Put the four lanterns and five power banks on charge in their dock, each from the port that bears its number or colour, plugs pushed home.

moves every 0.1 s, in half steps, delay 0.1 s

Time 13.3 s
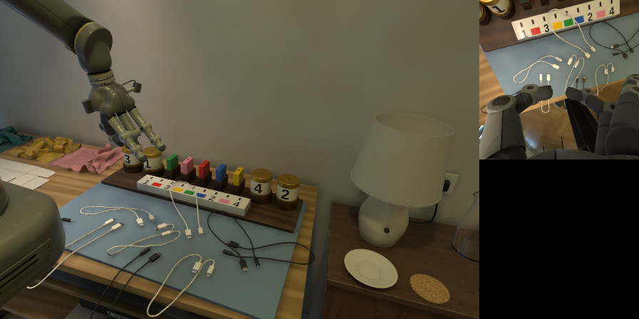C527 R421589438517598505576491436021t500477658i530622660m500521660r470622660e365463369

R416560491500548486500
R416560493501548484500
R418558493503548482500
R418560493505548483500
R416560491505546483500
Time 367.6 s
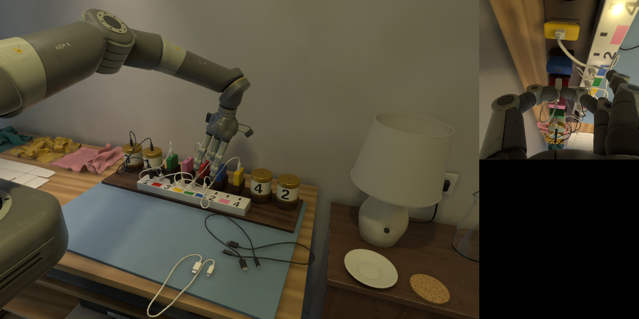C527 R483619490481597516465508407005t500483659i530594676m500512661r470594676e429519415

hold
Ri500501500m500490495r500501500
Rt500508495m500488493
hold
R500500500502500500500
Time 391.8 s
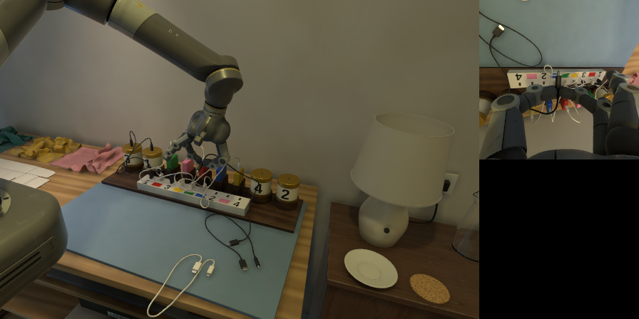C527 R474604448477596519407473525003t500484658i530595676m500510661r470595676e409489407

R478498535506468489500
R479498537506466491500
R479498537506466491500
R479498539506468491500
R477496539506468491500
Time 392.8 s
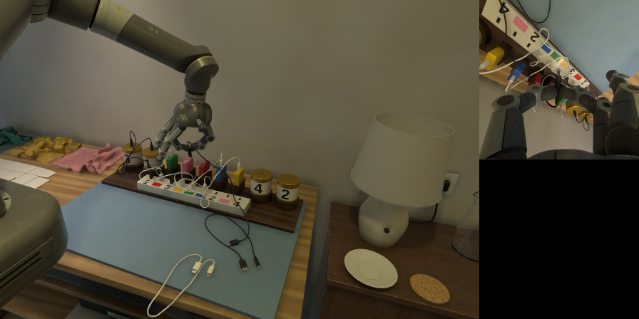C527 R461602469484597516409491460003t500484658i530595676m500510661r470595676e397495409

R475498540504466491500
R476496544504468491500
R473498546504468491500
R471498548504466491500
R471500548503466492500
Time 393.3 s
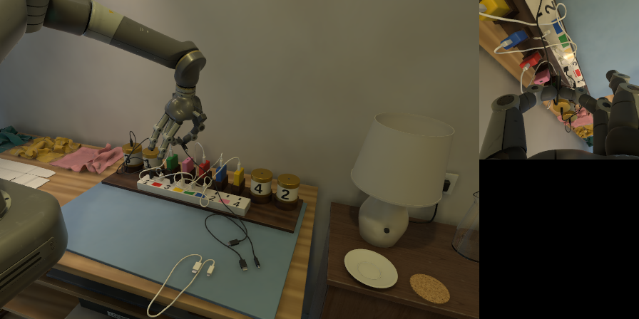C527 R454602481488598514426500433003t500484658i530595676m500510661r470595676e393500410

R471506550503466492500
R470512554503466492500
R468528553503466492500
R471548548501468492500
R477572539501476494500
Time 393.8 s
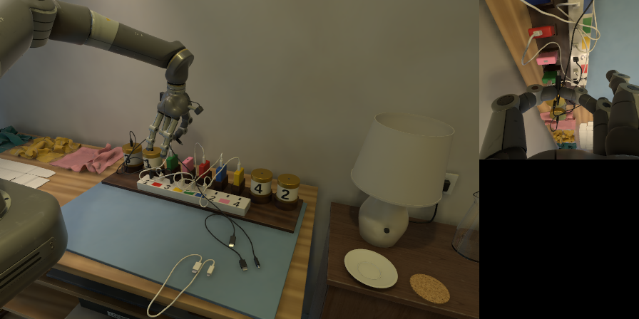C527 R446605495490599513453507412003t500484658i530595676m500510661r470595676e393508413

R485584528503486496500
R496570513
R500544502502498500500
R502524498
R505516497t500508495i500499500m500490494r500499500
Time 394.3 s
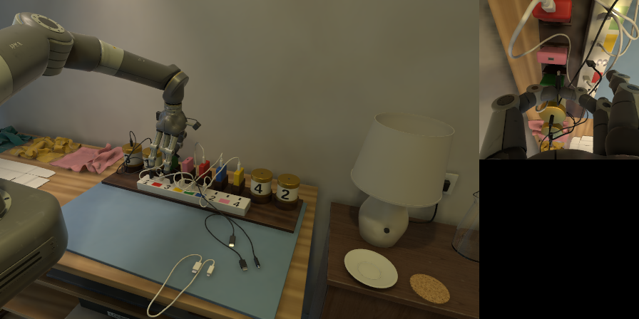C527 R442623501492599512466508406003t500484658i530595676m500510661r470595676e396521416

R513510496t500505497m500493497
R519504493m500492495
R524498490
R524494490r500501500
R520494491
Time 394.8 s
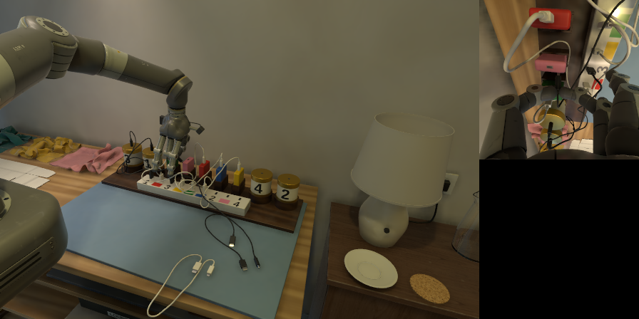C527 R446625500492599512465509407003t500484658i530594676m500510661r470594676e398522416

R513498494
R509500497
R504496499
R500482500t500506497i500501500m500490495e492498499
R498464500t500507496m500489494e489486496
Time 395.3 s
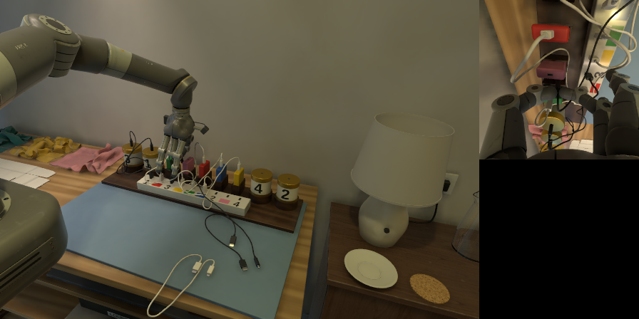C527 R449625499492599512465509407003t500484658i530594676m500510661r470595676e400522416

R498454500t500508496m500488493
R498452500500502500500t500505497i500499501m500492495r500499500
R498452500500506500500i500499500
R498450502500508500500
R500450500500510500500r500501500
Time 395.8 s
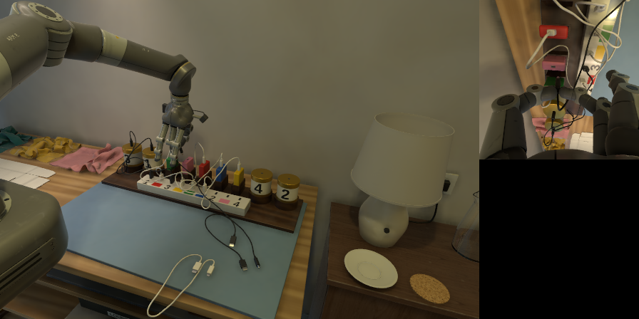C527 R449613499492599513463509407003t500484659i530594677m500510661r470594676e397515415

R509450497500512500500
R532460490500514502500
R558474480500518502500
R576488473500524502500
R582496472502526502500
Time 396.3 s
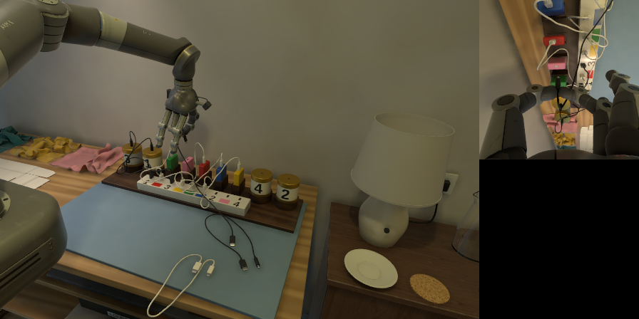C527 R455601497493599514451509413003t500484659i530594676m500510661r470595676e399508413

R584500472502528502500
R584500472502530502500
R585500470502530502500t500506497m500491495
R585500470502532502500t500505497m500492495
R585500470501532504500e547508500
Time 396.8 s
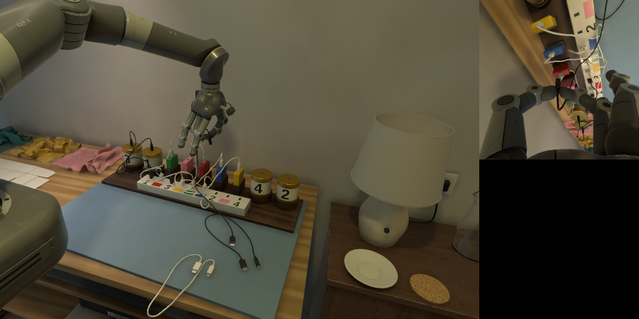C527 R479601489495598517429508430003t500484659i530594676m500510661r470595676e411507414

R578500473501530504500t500506497m500491495
R548500484502518500500t500507496i500501500m500490494
Rt500506497m500491495
R496498501500500500500
Rt500505497m500492495
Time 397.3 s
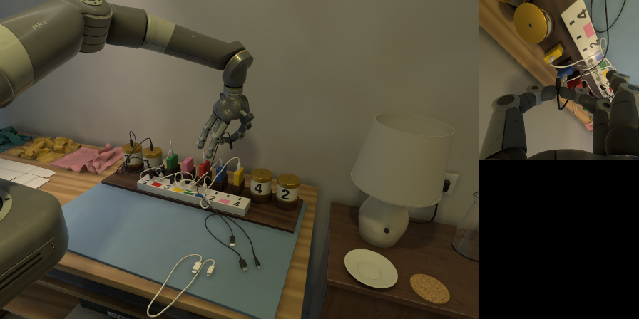C527 R495601484496598519416507446003t500484659i530595676m500510661r470595676e420508414

hold
hold
R498500500
R518500493500508500500
R554500481502522502500
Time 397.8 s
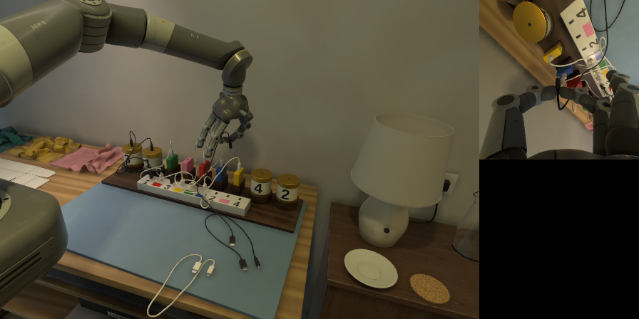C527 R494601484496598519416507446003t500484659i530595676m500510661r470595676e420508414

R580500472501530504500
R587502469503530505500t500506497m500491495
R585500470503530505500t500507496m500490494
R582500472503530505500t500506497i500499500m500491495
R584500472503528505500
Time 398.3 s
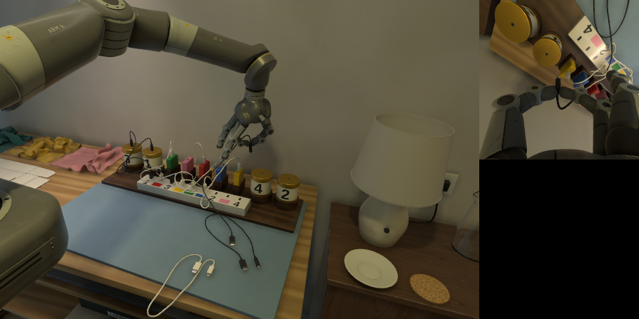C527 R514601477498598521405504470003t500484659i530595676m500510661r470595676e434510412

R584500472504526503500t500507496m500490494
R576506475502522502500t500506497m500491495r500499500
R561516478502516502500t500505497m500492495
R546524484502512502500
R532526490502510500500r500501500
